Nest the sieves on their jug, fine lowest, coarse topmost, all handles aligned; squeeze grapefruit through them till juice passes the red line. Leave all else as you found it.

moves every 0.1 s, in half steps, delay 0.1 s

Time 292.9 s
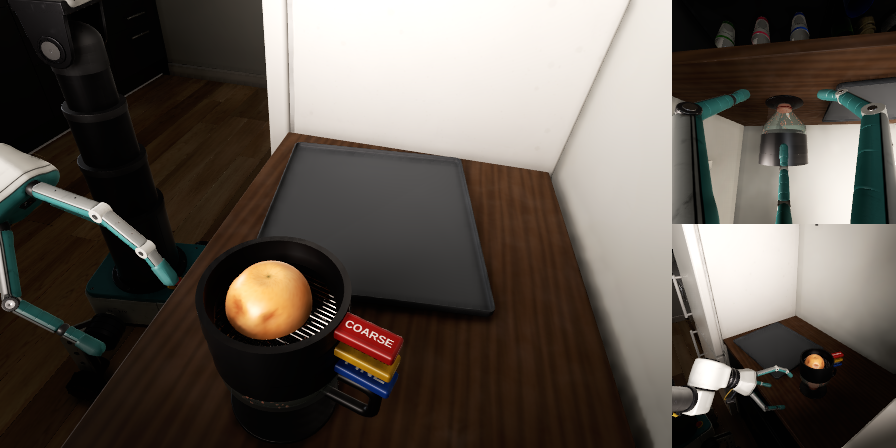C539 R452588324572565475559462571115t500435700i555532700m445532700e340476320

R479454510e460468527
R489472507e474482517
Re483496510
Re491502505
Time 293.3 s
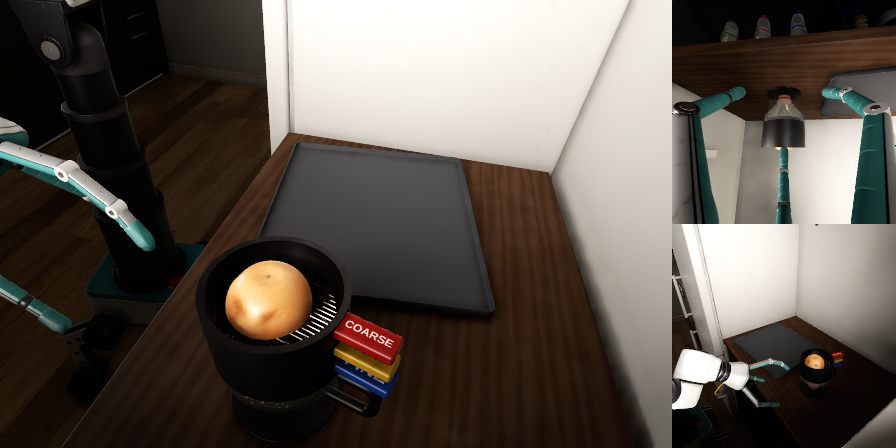C539 R447578326572564475559462571129t500429700i561535700m439535700e333469325

hold
hold
hold
hold
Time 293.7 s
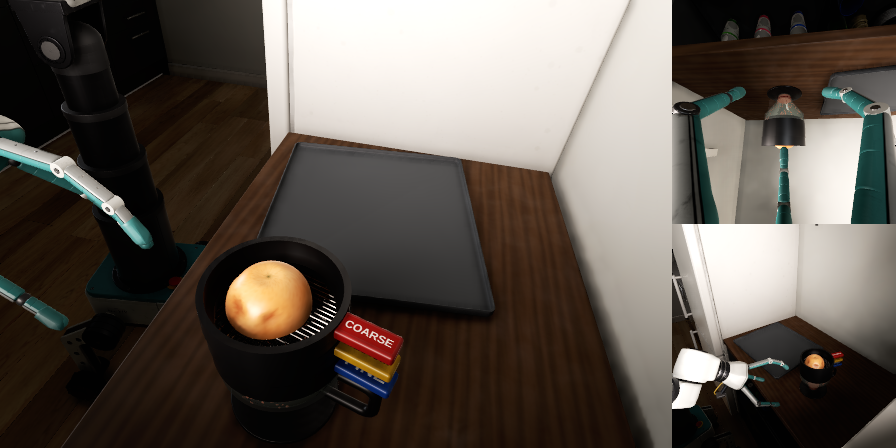C539 R447577326572564475559462571129t500429700i561535700m439535700e333468325

hold
hold
hold
hold
